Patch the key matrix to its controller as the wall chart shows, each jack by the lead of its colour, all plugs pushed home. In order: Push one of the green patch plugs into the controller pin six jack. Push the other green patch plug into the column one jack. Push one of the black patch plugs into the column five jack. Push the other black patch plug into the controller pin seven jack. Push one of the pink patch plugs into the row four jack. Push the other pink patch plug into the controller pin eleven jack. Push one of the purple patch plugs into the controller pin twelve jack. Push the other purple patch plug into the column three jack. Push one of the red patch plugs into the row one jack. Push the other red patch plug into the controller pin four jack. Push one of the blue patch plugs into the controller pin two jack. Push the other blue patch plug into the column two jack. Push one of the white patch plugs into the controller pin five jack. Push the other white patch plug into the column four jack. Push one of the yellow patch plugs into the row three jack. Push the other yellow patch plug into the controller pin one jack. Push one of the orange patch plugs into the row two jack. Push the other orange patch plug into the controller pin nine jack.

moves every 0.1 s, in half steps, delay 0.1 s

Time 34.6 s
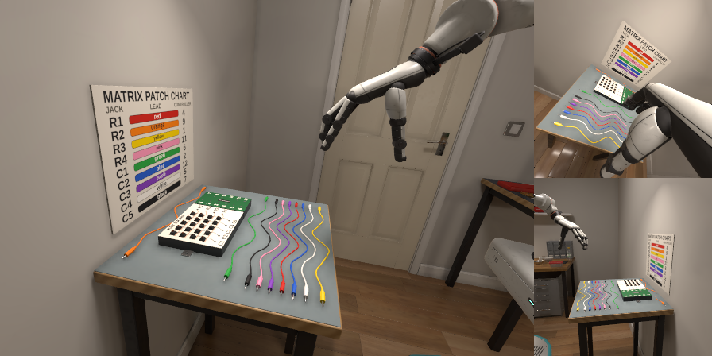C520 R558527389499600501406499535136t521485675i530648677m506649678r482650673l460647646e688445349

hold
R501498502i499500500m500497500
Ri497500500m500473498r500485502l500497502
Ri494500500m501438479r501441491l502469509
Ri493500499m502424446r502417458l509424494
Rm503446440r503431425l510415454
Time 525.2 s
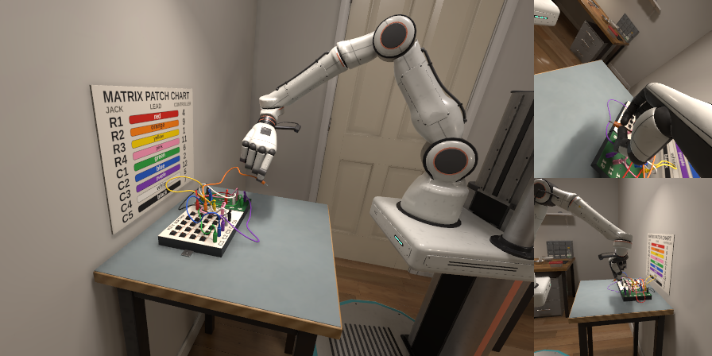C520 R496568441467593487496485401000t524552654i526577656m509564588r485561579l469560572e588459438

R469454515500516550500t502513494i503488493
R465458515502518549500t502515493i503486491
R459462516504520548500t502517491i503483489
R452466517510524547500t503520489i503481487
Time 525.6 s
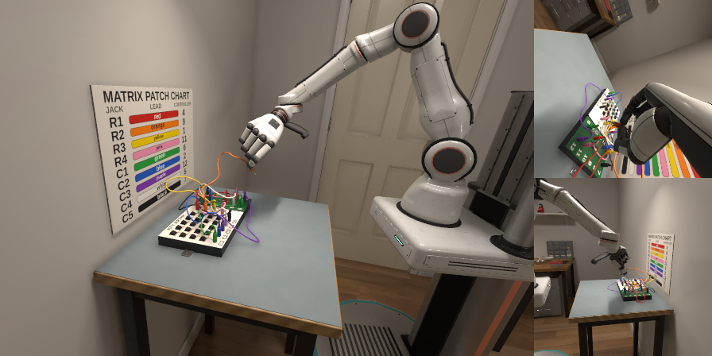C520 R486558446434575497487485402000t525553654i527577656m509564588r485561579l469560572e598453435

R445472517514526542500t503522488i504479486
R438480516517530539500t504523487i504478485
R436498517519530530500
R443512516520528523500
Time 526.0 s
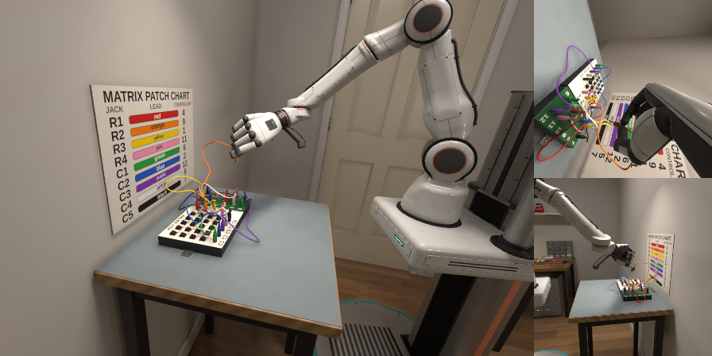C520 R471555451420555522468492406000t525553654i526576656m509564588r485561579l469560572e600451432

R456528511518520515500
R473542506512514509500
R487552501
R496556497
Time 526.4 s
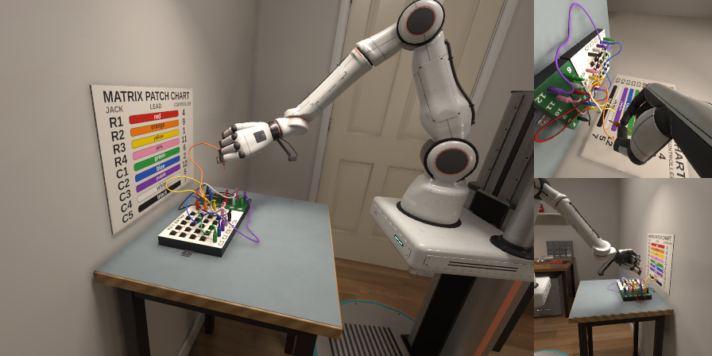C520 R466564454419549534460496409000t525553654i526576656m509564588r485561579l469560572e593454432

R501556497501500502500t503522488i505480486
R501554497t503517491i504483489m500501499r500501499l500500499
R501554497t502513494i503487492m500501498r500502497l500501498
R502554499t501510495i502490494r500501498
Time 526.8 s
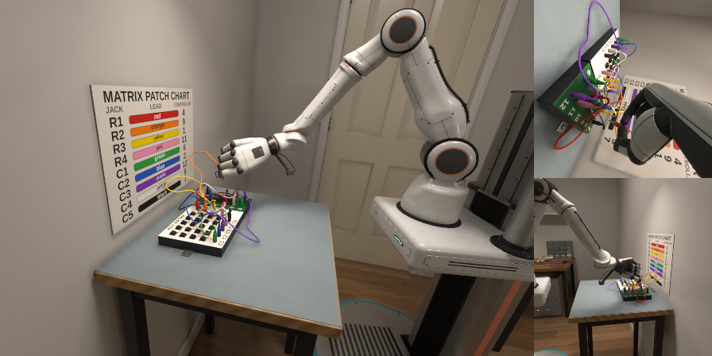C520 R465575453419548534460497409000t525553654i527576656m509565587r486562578l468560571e585460436

R502548499m500499500l501500500
R502540499m500499501r500499501l501499501
R503528498
R504518500
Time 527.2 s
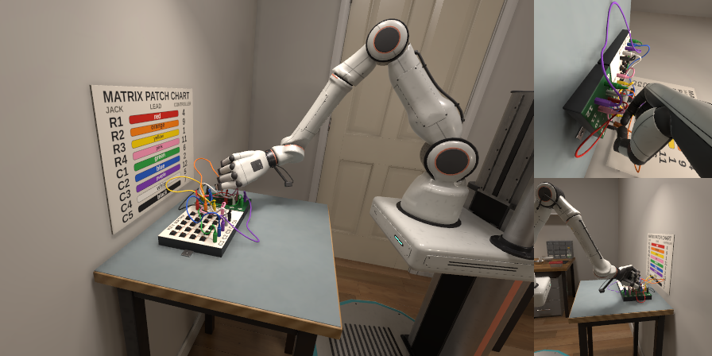C520 R465585453419548534460497409000t525553654i526577656m509564588r486561578l468560571e580464439

hold
R502502499t501512495i502489494m500500501l501500501
hold
R502498499
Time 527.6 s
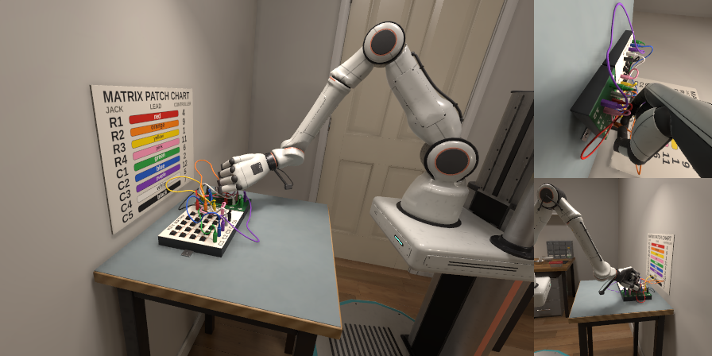C520 R465586453419548534460497409000t525553655i526577657m509564588r486561579l469560572e579465439

hold
R497498499501500497500
R492500498
R492502498501500497500
R496506497
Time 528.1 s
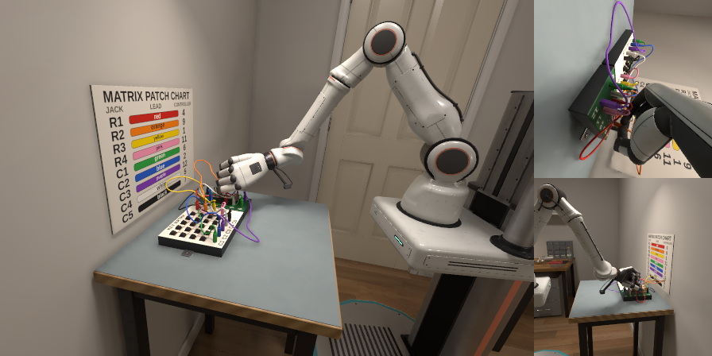C520 R464586453420549534460497409000t525553655i526577657m509564588r486561579l469560572e578465439

R502506499
R509506500t502513494i503487493
R512506500t502515492i503485491
R514506501t503518491i503482490
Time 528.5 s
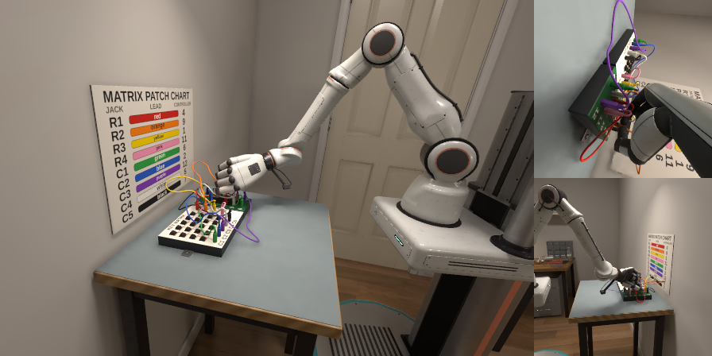C520 R464587453420549534460498408000t524553655i527577657m509564588r486561579l469560572e578466439

R514502501
R517502502i501482489
R513502499t504520489i503479487
R509502495498500501500t504523487i503476484
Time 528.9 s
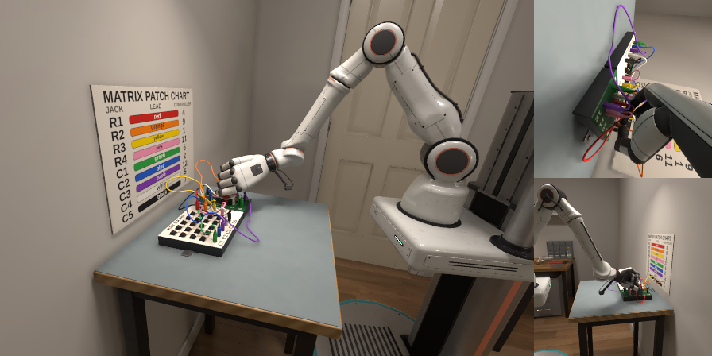C520 R466587453420549534460497408000t523554655i527577658m509564589r486561579l469560572e579465439

R506504494t505525486i505474483
R505506497
R506506499499500498500t505526485
hold
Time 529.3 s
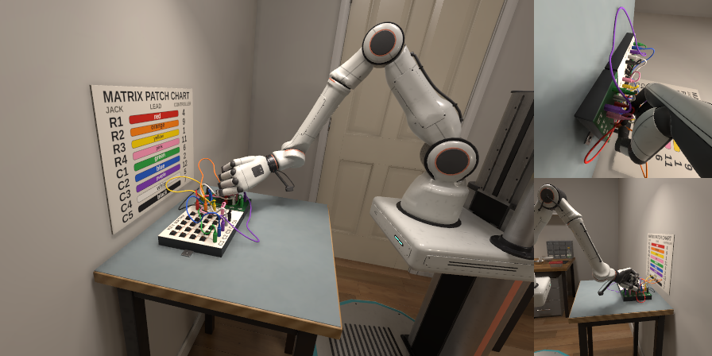C520 R466588452419549534460496409000t522554655i526577658m509564589r486561579l469560572e578465439

R504504500
hold
hold
R504506500
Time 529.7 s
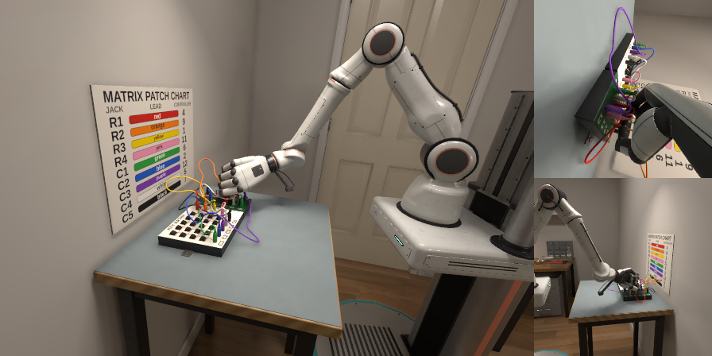C520 R467588452420549533460496409000t522554655i526577658m509564589r486561579l469560572e578465439

R506508499
R506508499
R506506499
hold
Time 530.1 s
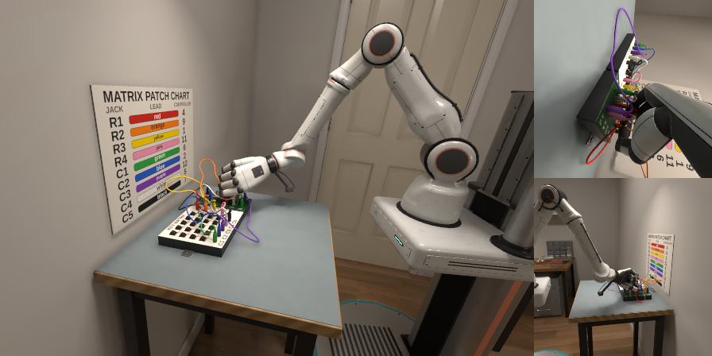C520 R467588452420549533460496409000t522554655i526577658m509564589r486561579l469560572e578466439

hold
hold
R503500501500500500500
R501496502
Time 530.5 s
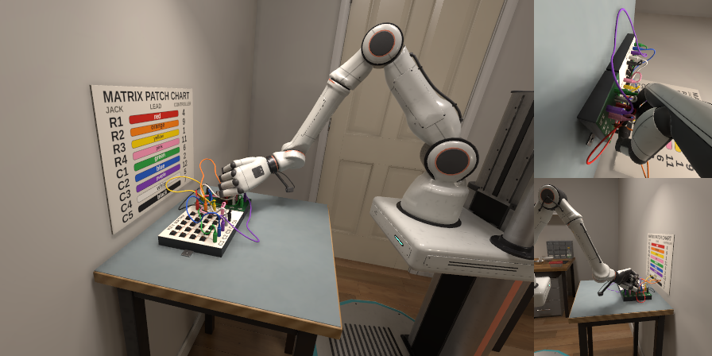C520 R467588452420549533460496409000t522554655i526577658m509564589r486561579l469560572e578466439

R500494500
Rt506524486i505475483
Rt505520489i504479487m500501499r499501499l500500499
Rt504516491i503483489m500501498r499501498l500501499
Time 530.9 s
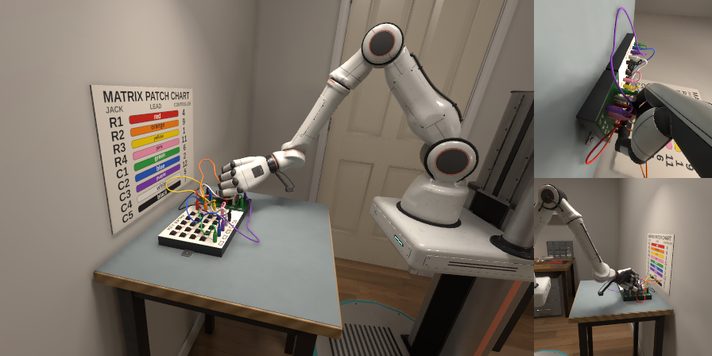C520 R466588452420549533460496409000t523553656i526576658m509564588r486561579l469560572e578466439

Rt503514493i503486492r500501499l500500499
R503498496m500499500l501500500
R501498493t502515492i501485490m500499501r500500501l501499501
Rt503517491i500482489m500499502
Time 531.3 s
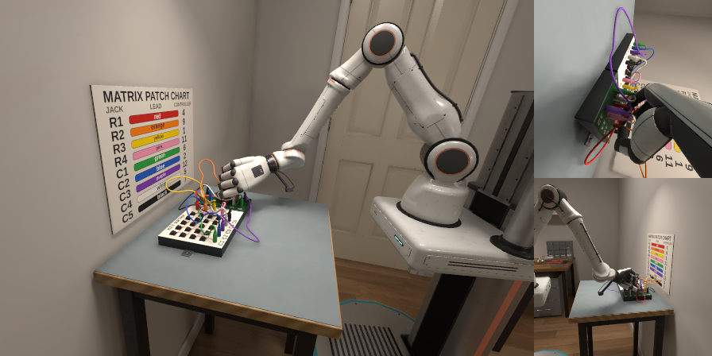C520 R466588452420549533460496409000t523553656i530576659m509564587r486562578l468560571e578466439

Rt503515492i500485491m500500501
Rt504518491i501483489
Rt504520489i500480487
Rt504524486i499478484
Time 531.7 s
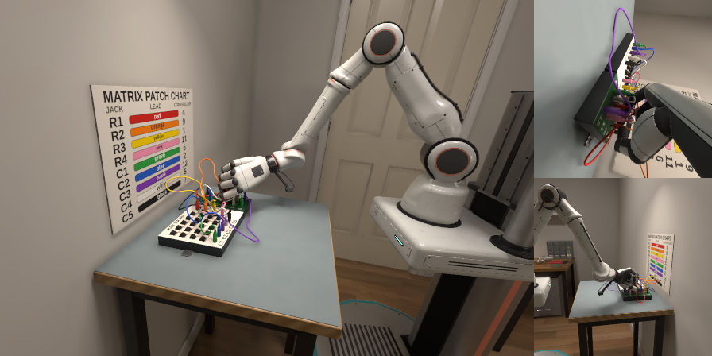C520 R467588451420549533460496409000t522553656i527576659m509564588r486562579l468560572e578465439

R500498500t506526484i505475482
R502496503t506527484i505474481
R504496507
R505496509
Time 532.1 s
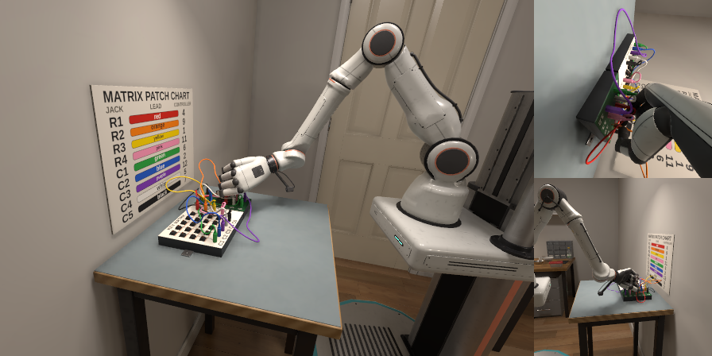C520 R467588452420549533460496408000t523553656i527576659m509564588r486562579l468560572e578466439

R504498507t505524486i505476484
Rt504522487i504478485
Rt505525485i505476483
Rt506527484i506474481
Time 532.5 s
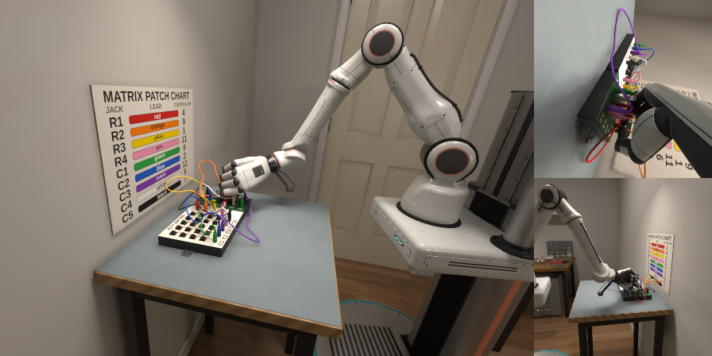C520 R467588452419549533460496408000t523553656i526577659m509564588r486562579l468560572e578466439

Rt505527484
R502500503
R502502499
R503506498
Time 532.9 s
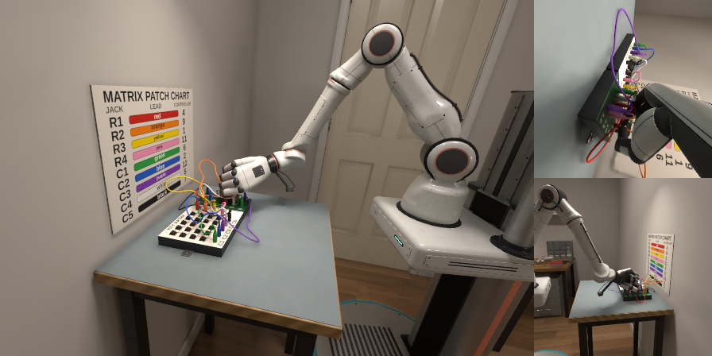C520 R467588452419549533460496408000t522553656i526577659m509564588r486562579l468560572e578466439

R503512498
R505520497501500497500
R508526498500500496500
R508530498497500495500
